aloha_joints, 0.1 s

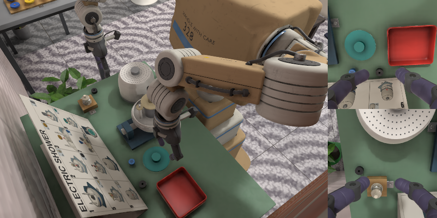R joints 121 25 -114 110 -71 20 86, 374 -205 165, 1 0 -100, 5 100 0, 33, tips 0 -25 146, 0 25 147. L joints 126 24 -116 111 -68 25 84, 370 201 186, 0 0 -100, 0 100 0, 34, tips 0 26 146, 0 -25 146. Torso joints 462. Base. Camera 565 477 831, -33 -49 -80, -83 56 0
[2.204, 0.418, -2.031, 1.936, -1.193, 0.438, 1.470, 0.27, 0.000, 0.026, 0.146, 0.000, -0.025, 0.146, 2.110, 0.439, -1.986, 1.927, -1.240, 0.354, 1.504, 0.26, 0.000, -0.025, 0.146, 0.000, 0.025, 0.147, 0.462, 0.000, 0.000, 0.000]

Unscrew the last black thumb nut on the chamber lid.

[2.204, 0.418, -2.031, 1.937, -1.193, 0.437, 1.470, 0.27, 0.000, 0.026, 0.146, 0.000, -0.025, 0.146, 2.171, 0.332, -1.944, 1.992, -1.193, 0.414, 1.696, 0.26, 0.000, -0.025, 0.146, 0.000, 0.024, 0.147, 0.462, 0.000, 0.000, 0.000]
